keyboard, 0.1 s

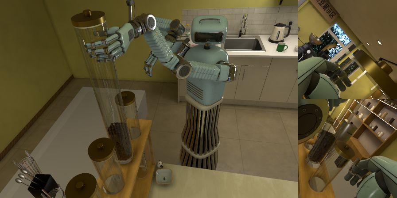R 2 608 1007, 4 100 -1, -82 2 -57, 108, tips 16 23 126, 25 155 127, 7 155 127, -11 156 122, -28 156 103. L -211 264 648, -100 1 -9, -9 3 100, 108, tips 15 -13 121, 24 -139 129, 6 -139 128, -12 -139 123, -29 -139 107. Camera 2225, -6 63 77, 100 10 0

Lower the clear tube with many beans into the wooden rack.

L> a5 f2 w1 e1 x14
